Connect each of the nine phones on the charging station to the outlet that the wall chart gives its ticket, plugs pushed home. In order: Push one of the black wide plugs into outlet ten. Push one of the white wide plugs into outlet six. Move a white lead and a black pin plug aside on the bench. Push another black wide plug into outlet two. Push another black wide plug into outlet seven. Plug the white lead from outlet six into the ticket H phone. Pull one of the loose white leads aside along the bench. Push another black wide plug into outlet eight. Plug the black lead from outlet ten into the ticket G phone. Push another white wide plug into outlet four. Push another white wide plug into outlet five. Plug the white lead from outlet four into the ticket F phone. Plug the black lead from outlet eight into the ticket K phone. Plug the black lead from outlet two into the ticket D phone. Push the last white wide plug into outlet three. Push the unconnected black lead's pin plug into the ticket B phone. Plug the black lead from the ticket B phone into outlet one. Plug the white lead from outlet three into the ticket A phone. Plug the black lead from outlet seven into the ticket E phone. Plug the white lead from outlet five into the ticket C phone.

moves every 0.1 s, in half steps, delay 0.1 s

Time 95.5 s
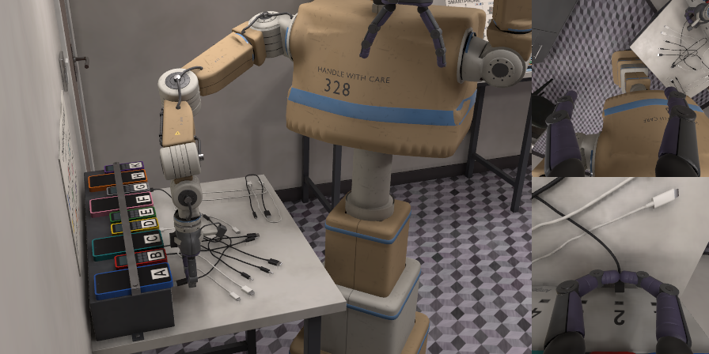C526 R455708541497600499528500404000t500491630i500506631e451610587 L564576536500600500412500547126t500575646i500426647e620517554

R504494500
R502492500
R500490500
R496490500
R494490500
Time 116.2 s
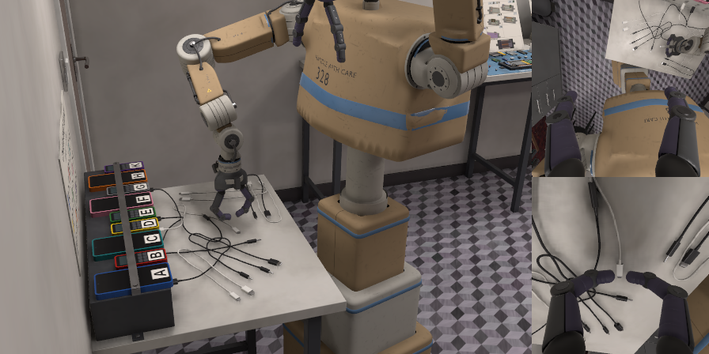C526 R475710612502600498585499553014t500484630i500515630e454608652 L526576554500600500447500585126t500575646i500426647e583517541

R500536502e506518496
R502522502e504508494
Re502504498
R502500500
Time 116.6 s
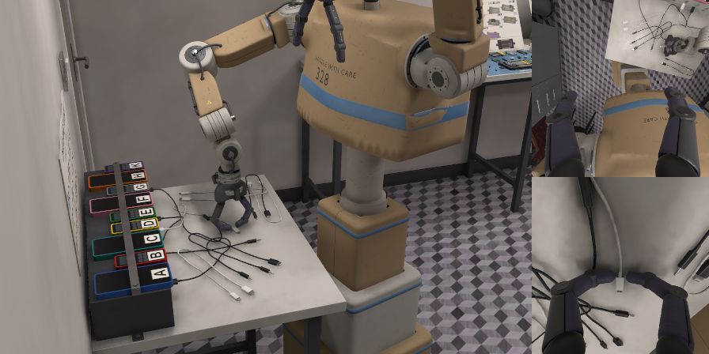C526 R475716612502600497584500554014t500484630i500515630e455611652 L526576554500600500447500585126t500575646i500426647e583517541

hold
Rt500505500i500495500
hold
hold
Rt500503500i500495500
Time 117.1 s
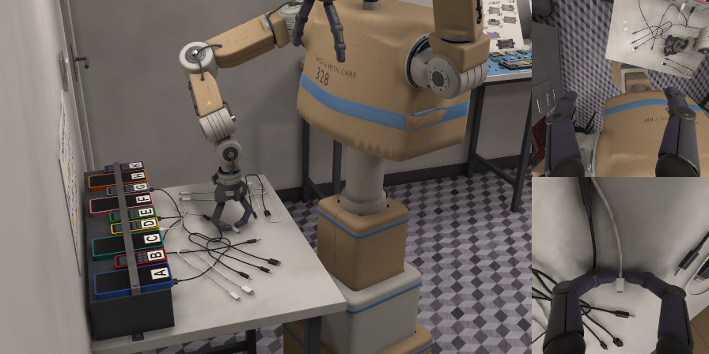C526 R475716612502600497584500554006t500489630i500512630e455611652 L526576554500600500447500585126t500575646i500426647e583517541

Rt500501499i500496498
Rt500506495i500488493
Rt500512492i500482488
Rt500507496i500489494
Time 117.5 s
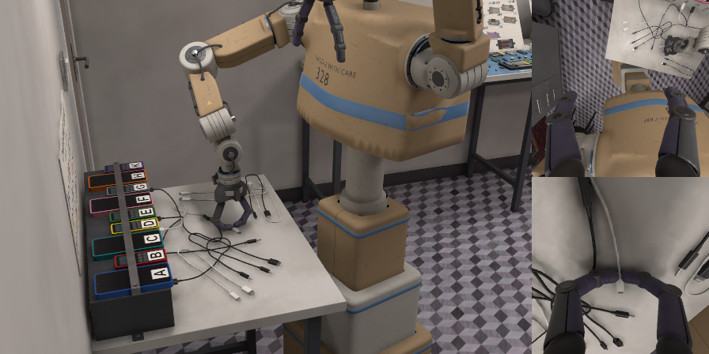C526 R475716612502600497584500554000t500490629i500507629e455611652 L526576554500600500447500585126t500575646i500426647e583517541

Ri500490495
hold
hold
R500486504i500490494
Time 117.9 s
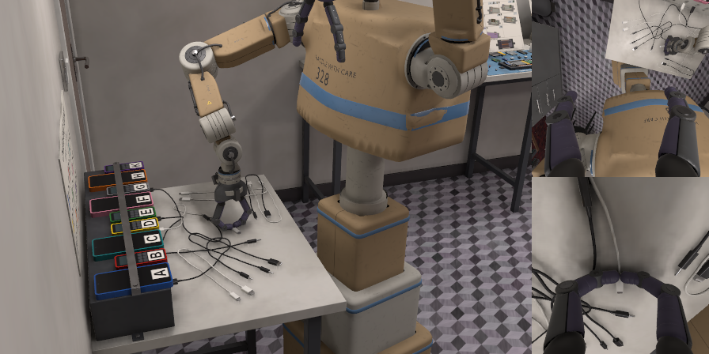C526 R475716612502600497584500554000t500491630i500507629e455611652 L526576554500600500447500585126t500575646i500426647e583517541

R496472508
R488460512500512500500
R480454514500528500500
R464454520500542500500
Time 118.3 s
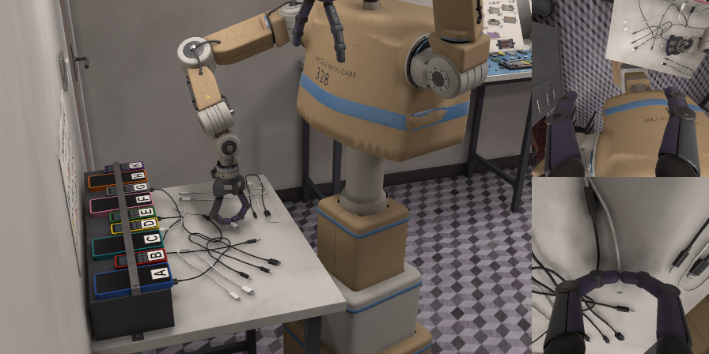C526 R473710614502600496588500548000t500491630i500507630e453606656 L526576554500600500447500585126t500575646i500426647e583517541

R448458524502554500500t500509495i500488493
R442466524502560500500t500508495i500489493
R444472524500560500500t500509495i500488493
R446478524500558500500t500508495
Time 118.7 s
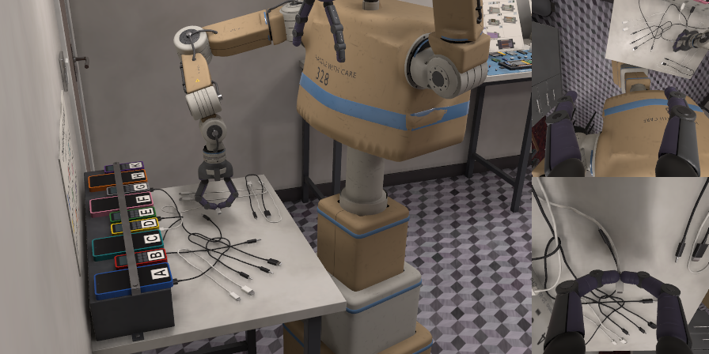C526 R462702619500600496600500510000t500491630i500507630e450601666 L526576554500600500447500585126t500575646i500426647e583517541

R448482526502558500500i500489493
R448484526502560500500
R452484528500558502500t500509493i500486491
R454486528500558502500t500509494i500487492
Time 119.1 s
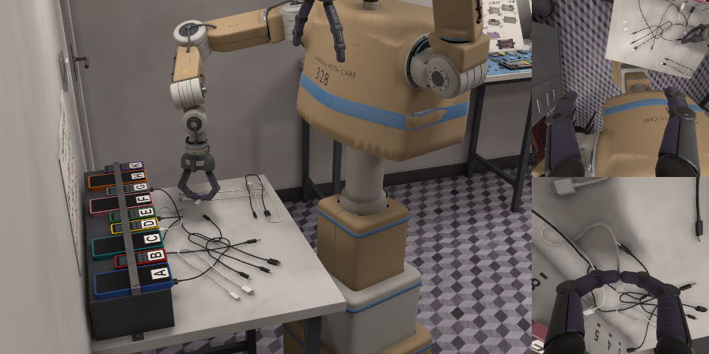C526 R450699624499600497594500465000t500491630i500507630e450600673 L526576554500600500447500585126t500575646i500426647e583517541

R454486532502558500500t500508494i500489493e500490520
R454484536500558500500i500488492e500488522
R454484540500558502500
R456482546500558502500i500489493
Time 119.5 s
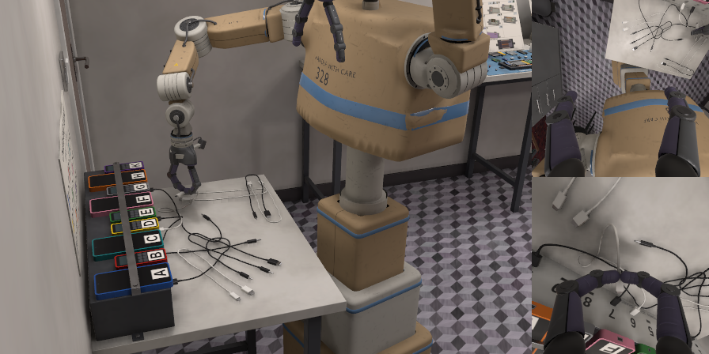C526 R439696632498600498570500428000t500491630i500507630e450598679 L526576554500600500447500585126t500575646i500426647e583517541

R460480552500558500500
R466480550500550500500
R470480546502538500500
R474484526502524500500
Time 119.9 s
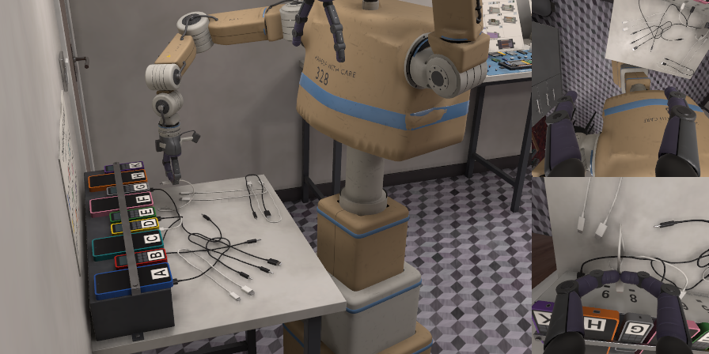C526 R430693642497600499536500407000t500491630i500507630e451597686 L526576554500600500447500585126t500575646i500426647e583517541

R478490508500512500500
R488496498500504502500
hold
R504496500
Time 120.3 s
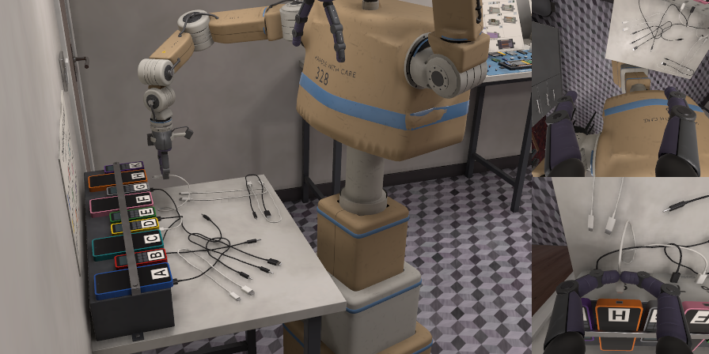C526 R425691644497600499528500404000t500491630i500507630e451596686 L526576554500600500447500585126t500575646i500426647e583517541

hold
hold
hold
hold
R502492500
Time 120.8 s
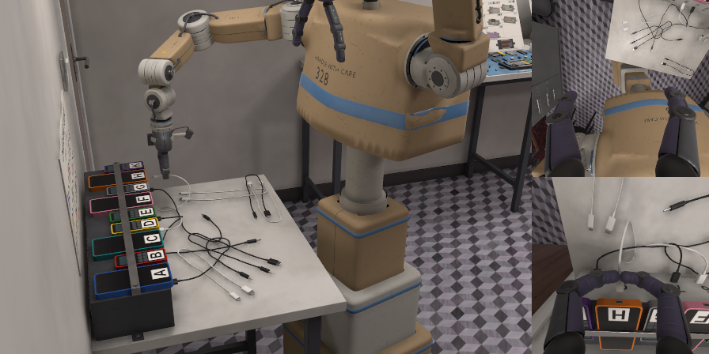C526 R426691644497600499529500404000t500491630i500507630e451596686 L526576554500600500447500585126t500575646i500426647e583517541

R500488498
R496490498
R494492496
R494494496
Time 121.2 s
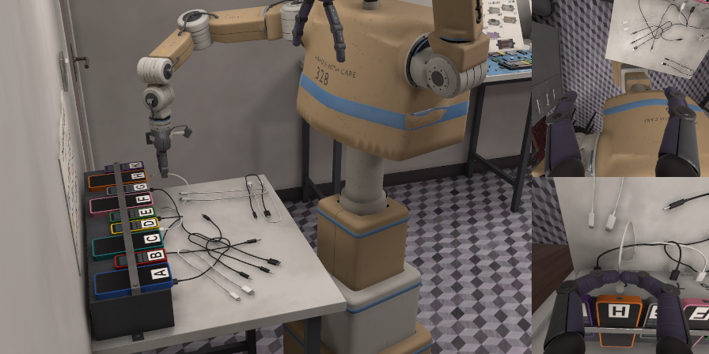C526 R424690644497600499529500404000t500491630i500507630e451596685 L526576554500600500447500585126t500575646i500426647e583517541

R494494496
R494496496
R494496498
R494498498
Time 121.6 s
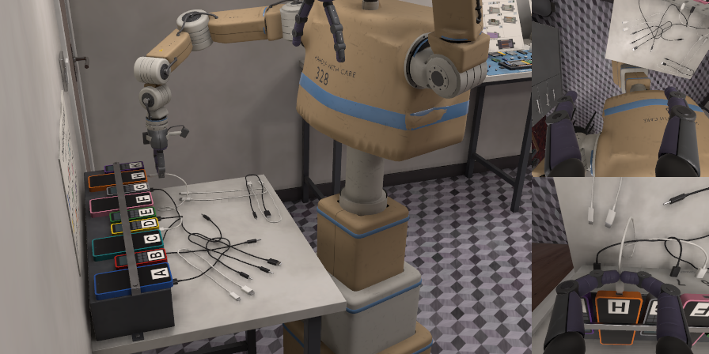C526 R422690643497600499529500404000t500491630i500507630e451596684 L526576554500600500447500585126t500575646i500426647e583517541

R494498496
R492498494500502500500t500509494i500487492
R490496494t500511493i500485491
R488496492t500512492i500483489
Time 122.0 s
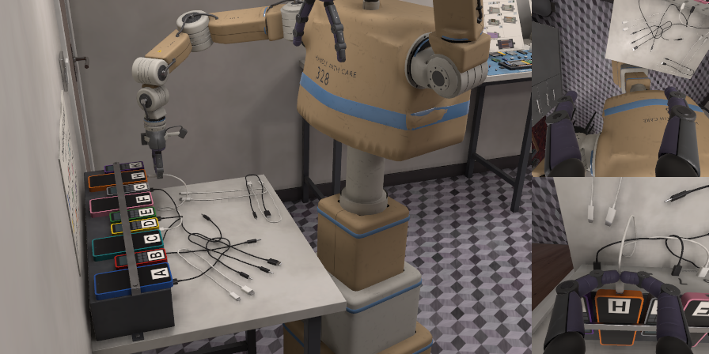C526 R422690643498600500528500404000t500491631i500507630e450596682 L526576554500600500447500585126t500575646i500426647e583517541

R484494492t500514490i500481487
Rt500515488i500478484
R484494492t500517487i500476482
hold
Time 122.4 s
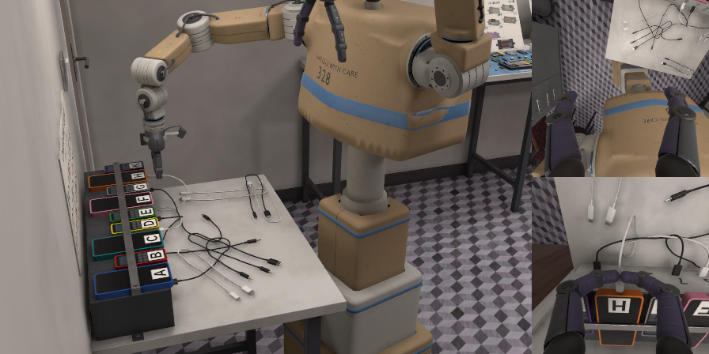C526 R421690643498600500528501404000t500491631i500507630e450596681 L527576554500600500447500585126t500575646i500426647e583517541

hold
hold
R486494494
R490494494
R496496496
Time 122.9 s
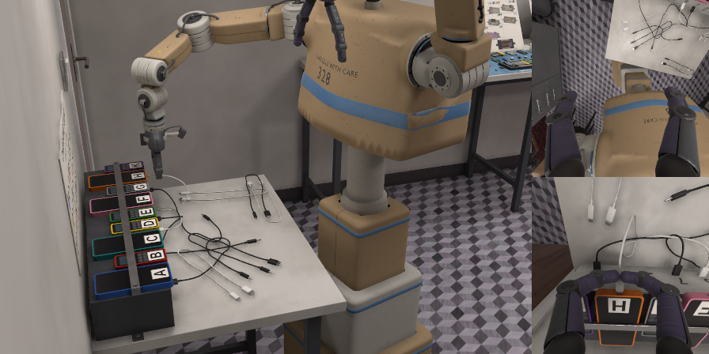C526 R421690643498600500528501404000t500491631i500507630e450596681 L526576554500600500447500585126t500575646i500426647e583517541

R500496498500500500500
hold
R500494498500500498500
R498494496
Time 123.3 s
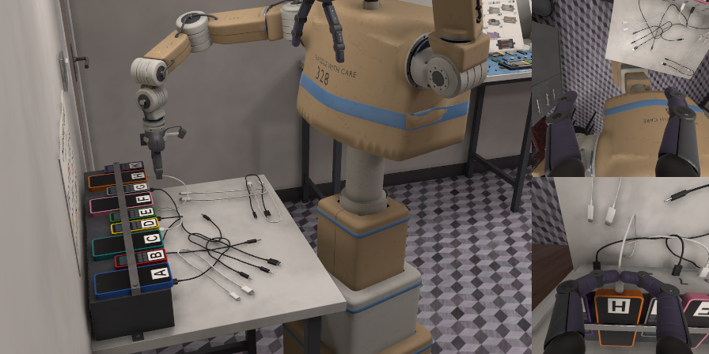C526 R421690643498600500528501404000t500491631i500507630e450596681 L526576554500600500447500585126t500575646i500426647e583517541

R492496496
R488496494
R484494492
R480494492
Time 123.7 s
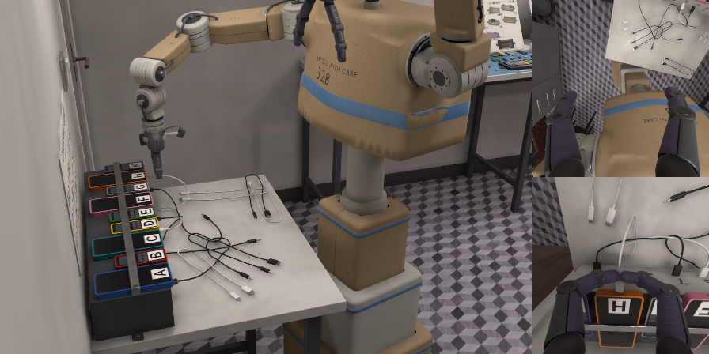C526 R421690643500600501528501404000t500491631i500507630e450596680 L527576554500600500447500585126t500575646i500426647e583517541

hold
hold
hold
Rt500516487i500477482
R496496498t500508495i500488493
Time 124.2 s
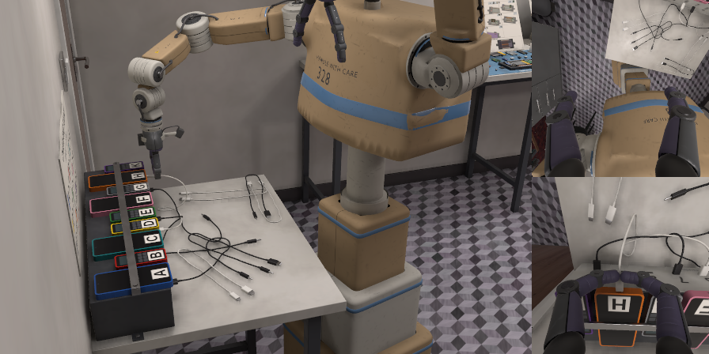C526 R420690643499600501528501404000t500491631i500507630e450596679 L526576554500600500447500585126t500575646i500426647e583517541

R502498500t500499500i500499500
R504498500t500497500i500502500
R504494500t500495500i500505500
R510478502t500492500i500509500
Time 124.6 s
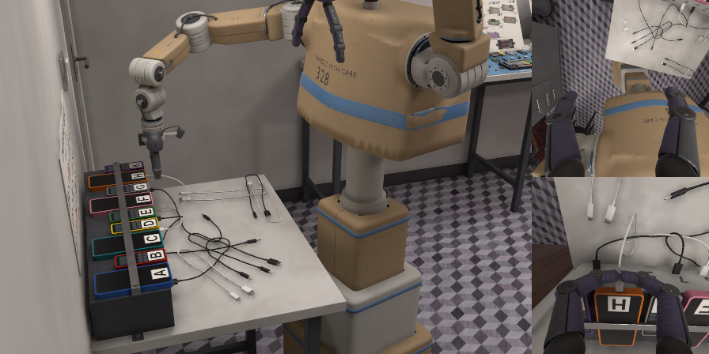C526 R420690643499600500528501404001t500490631i500507630e450596681 L526576554500600500447500585126t500575646i500426647e583517541

R520464504500496500500i500509500
R544470504500484500500t500497499i500505500
R570488503500468500500t500500499e508488534
R590502503498454500500t500501499e508494534
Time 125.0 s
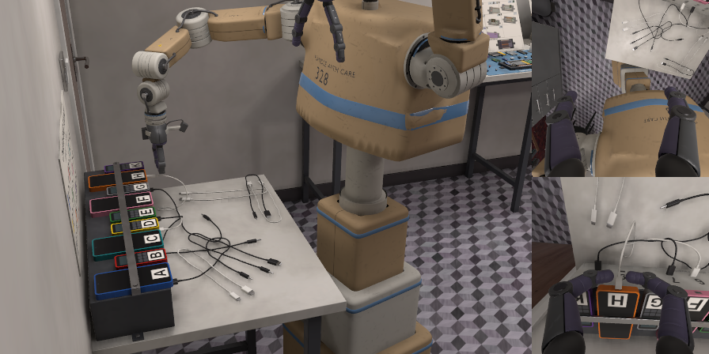C526 R427685643498600500536500407016t500483630i500516630e451593687 L526576554500600500447500585126t500575646i500426647e583517541

R600512503498442500500t500501500i500499500
R600516505500436500500
R594518505500436498500
R588516503500438498500
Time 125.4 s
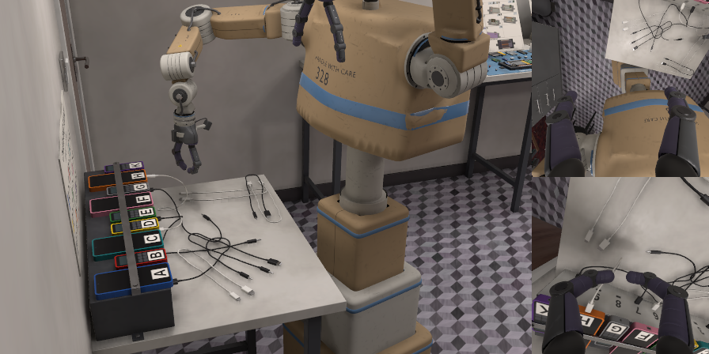C526 R447688645497600498572501430014t500484630i500515630e453595693 L526576554500600500447500585126t500575646i500426647e583517541

R588516503498436498500
R586516503498436500500
R590518503498436500500
R592518503498438500500e498522478
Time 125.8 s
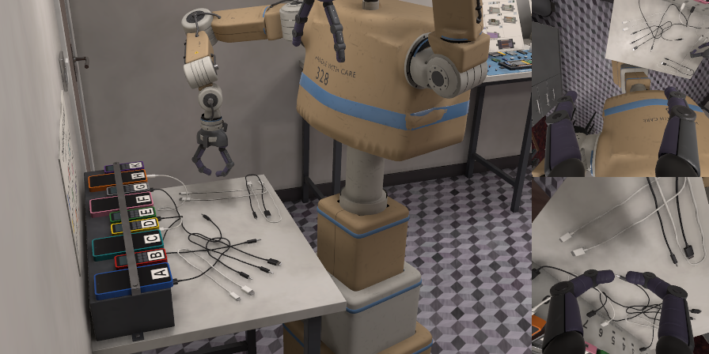C526 R465693645499600497596500472014t500484630i500515630e453599692 L526576554500600500447500585126t500575646i500426647e583517541

R592518503500440498500
R590520503500446498500
R582522501498454500500
R558524500498468500500
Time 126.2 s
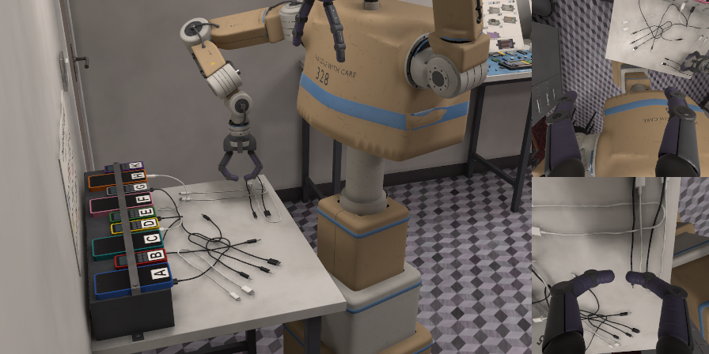C526 R484697646501600496599500515014t500484630i500515630e453606685 L526576554500600500447500585126t500575646i500426647e583517541

R538524502500480498500
R516514500
R506504500500498500500
hold
